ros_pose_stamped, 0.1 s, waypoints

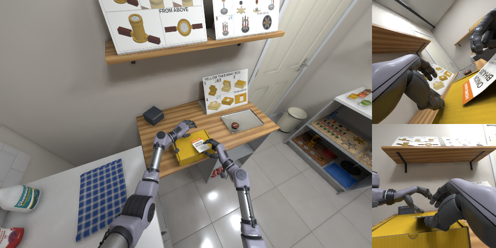R 602 -112 123, 50 76 -40, 73 -12 68, 32, tips 17 21 124, 22 68 125, 5 68 125, -11 40 66, -27 38 59. L 724 -39 123, 49 -59 -64, -42 49 -77, 54, tips 13 -9 124, 23 -77 125, 5 -78 125, -14 -78 122, -35 -79 109. Base. Head 0 50. Camera 237 0 766, 64 0 -77, 0 -100 0
right_pose: {position: {x: 0.6019, y: -0.1123, z: 0.1233}, orientation: {x: -0.514, y: -0.662, z: -0.545, w: 0.043}}
right_gripper: {position: 0.0318}
right_thumb: {thumb_x: 0.0169, thumb_y: 0.0211, thumb_z: 0.1241}
right_index: {index_x: 0.0223, index_y: 0.0678, index_z: 0.1253}
right_middle: {middle_x: 0.0050, middle_y: 0.0680, middle_z: 0.1254}
right_ring: {ring_x: -0.0113, ring_y: 0.0399, ring_z: 0.0657}
right_little: {little_x: -0.0271, little_y: 0.0378, little_z: 0.0595}
left_pose: {position: {x: 0.7242, y: -0.0388, z: 0.1227}, orientation: {x: -0.312, y: 0.851, z: -0.398, w: 0.145}}
left_gripper: {position: 0.0539}
left_thumb: {thumb_x: 0.0132, thumb_y: -0.0089, thumb_z: 0.1242}
left_index: {index_x: 0.0232, index_y: -0.0775, index_z: 0.1254}
left_middle: {middle_x: 0.0050, middle_y: -0.0781, middle_z: 0.1253}
left_ring: {ring_x: -0.0135, ring_y: -0.0779, ring_z: 0.1218}
left_little: {little_x: -0.0347, little_y: -0.0786, little_z: 0.1094}
base: {forward: 0.0000, left: 0.0000, turn_left: 0.000}
head: {pan: 0.002, tilt: 0.873}

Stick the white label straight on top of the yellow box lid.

right_pose: {position: {x: 0.5983, y: -0.1584, z: 0.1440}, orientation: {x: -0.512, y: -0.662, z: -0.545, w: 0.046}}
right_gripper: {position: 0.0403}
right_thumb: {thumb_x: 0.0157, thumb_y: 0.0162, thumb_z: 0.1242}
right_index: {index_x: 0.0224, index_y: 0.0732, index_z: 0.1253}
right_middle: {middle_x: 0.0050, middle_y: 0.0731, middle_z: 0.1254}
right_ring: {ring_x: -0.0114, ring_y: 0.0399, ring_z: 0.0658}
right_little: {little_x: -0.0275, little_y: 0.0382, little_z: 0.0580}
left_pose: {position: {x: 0.6989, y: -0.0460, z: 0.1253}, orientation: {x: -0.279, y: 0.865, z: -0.397, w: 0.128}}
left_gripper: {position: 0.0513}
left_thumb: {thumb_x: 0.0143, thumb_y: -0.0126, thumb_z: 0.1247}
left_index: {index_x: 0.0236, index_y: -0.0789, index_z: 0.1256}
left_middle: {middle_x: 0.0050, middle_y: -0.0789, middle_z: 0.1253}
left_ring: {ring_x: -0.0139, ring_y: -0.0777, ring_z: 0.1218}
left_little: {little_x: -0.0349, little_y: -0.0788, little_z: 0.1094}
base: {forward: -0.0004, left: 0.0001, turn_left: 0.000}
head: {pan: 0.000, tilt: 0.879}
